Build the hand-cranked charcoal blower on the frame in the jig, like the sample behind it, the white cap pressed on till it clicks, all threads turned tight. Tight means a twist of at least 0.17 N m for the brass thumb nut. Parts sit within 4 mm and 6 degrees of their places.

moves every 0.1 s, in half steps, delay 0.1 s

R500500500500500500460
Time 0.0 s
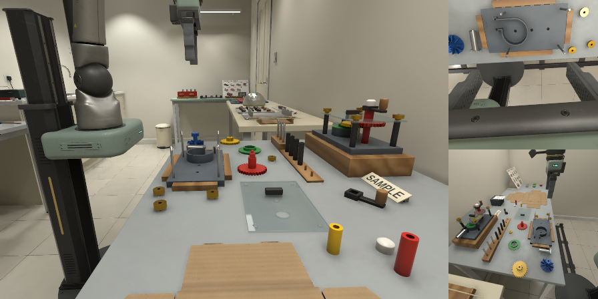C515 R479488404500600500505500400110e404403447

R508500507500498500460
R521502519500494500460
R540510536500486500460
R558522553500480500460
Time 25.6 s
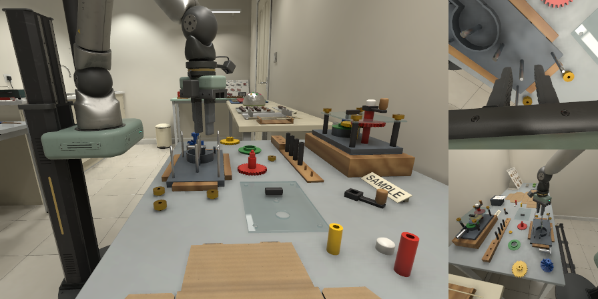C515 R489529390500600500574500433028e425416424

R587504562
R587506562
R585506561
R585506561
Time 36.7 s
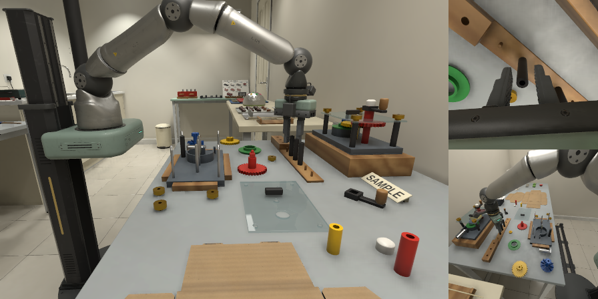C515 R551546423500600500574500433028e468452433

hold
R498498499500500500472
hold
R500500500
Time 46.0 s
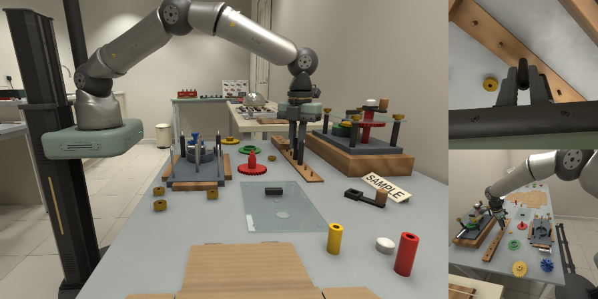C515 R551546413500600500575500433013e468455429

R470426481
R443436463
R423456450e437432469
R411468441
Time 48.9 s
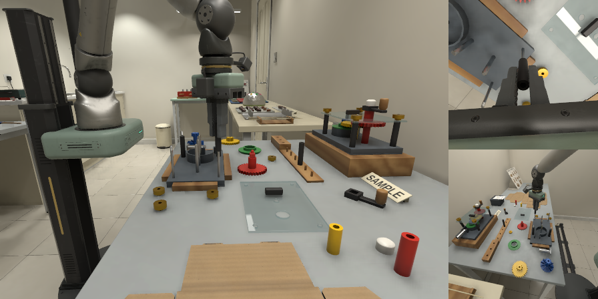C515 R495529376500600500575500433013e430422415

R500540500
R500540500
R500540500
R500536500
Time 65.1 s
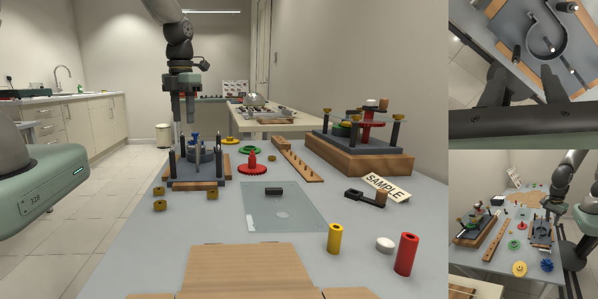C515 R470527417500600500579500439044e427410363

R504520608503494499500
R503524605503494499500
R503526605500494500500
R503530600500494500500
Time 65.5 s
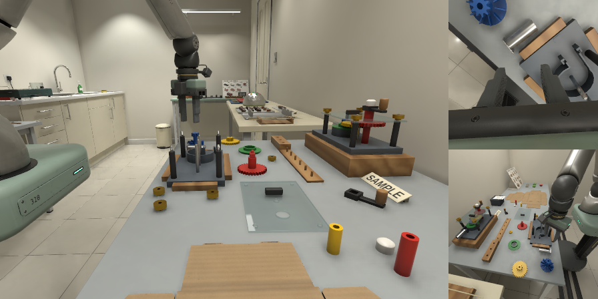C515 R471531441500600500582500443044e436419376

R502532591
R502528563503496499500
R502524538
R501514514
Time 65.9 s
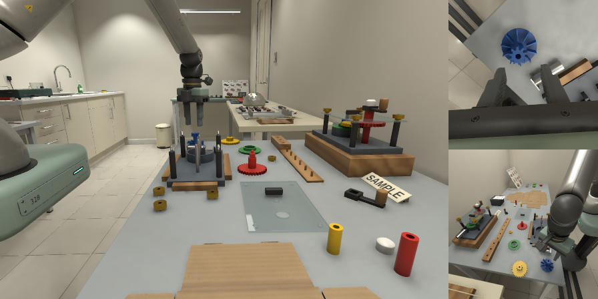C515 R471538460500600500584500446044e442430390

hold
hold
hold
R500516500
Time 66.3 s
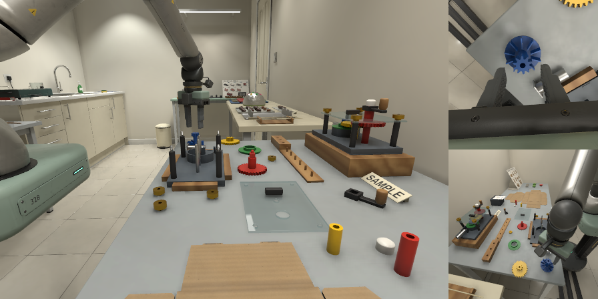C515 R472539462500600500584500446044e443431392

R500534500500502500500
R500540500
R500534500
R500520500e510512503
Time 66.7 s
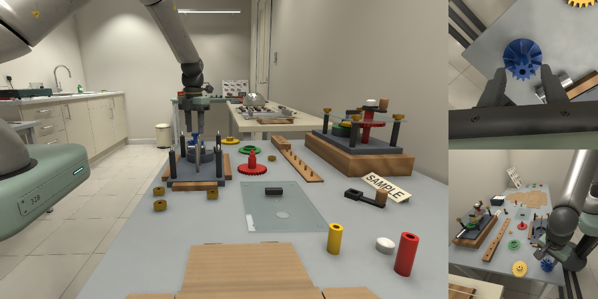C515 R472545462500600500584500446044e444434394

hold
R500500500
R500500500500500500460
R500500500500500500460
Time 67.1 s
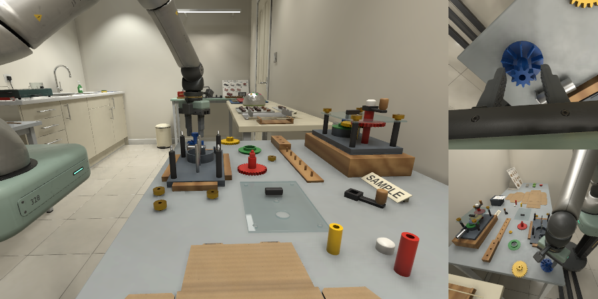C515 R472548462500600500584500446044e445435394

R500500500500500500460
R500500500500500500490
R500500500500500500490
R500498500500500500490
hold
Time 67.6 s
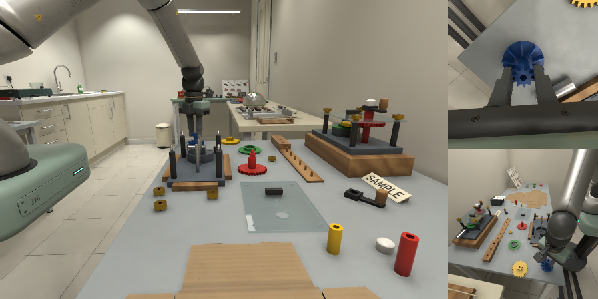C515 R472548462500600500584500446026e445435394

R500500500
hold
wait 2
R500480500
R499458497
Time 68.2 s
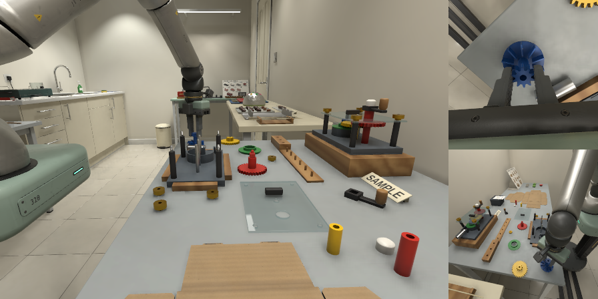C515 R472548462500600500584500446026e445435394

R504436481
R508426461
R513432432
R516444410500502500500
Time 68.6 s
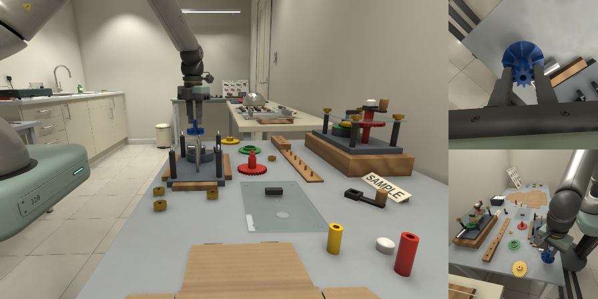C515 R473533456500600501584500446026e442428387

R520454399
R521458397499502502500
R521460397
R518464398498502499500
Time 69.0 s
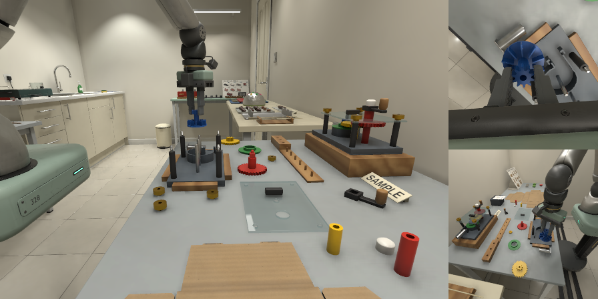C515 R477523433500600501583501444026e436417371

R519482401498502499500
R519504410499502502500
R513522436
R506526464
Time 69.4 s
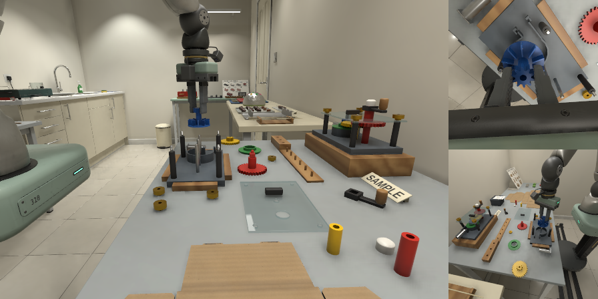C515 R481521413499600501582501443026e429411360

R502518488
hold
R500500500
hold
hold
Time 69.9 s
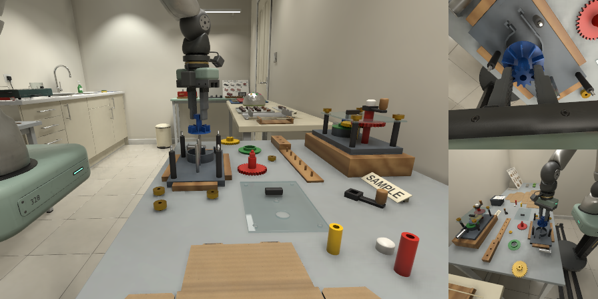C515 R481524410499600500582501443026e430411359

R500508500
R500514500
R500516500
R500514500
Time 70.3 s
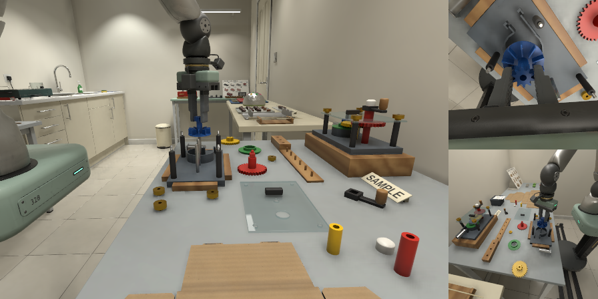C515 R481526410499600500582501443026e431411359

hold
hold
hold
R500516500
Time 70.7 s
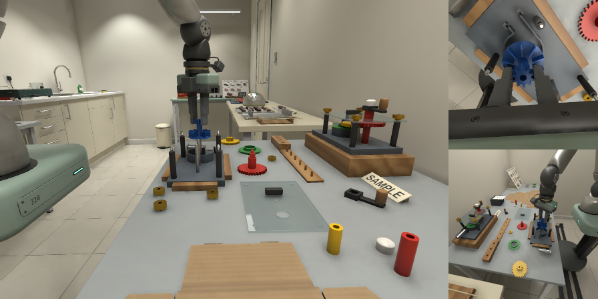C515 R481527410499600500582501443026e432412359

R500534500
R500542500
R499542502
R499544502
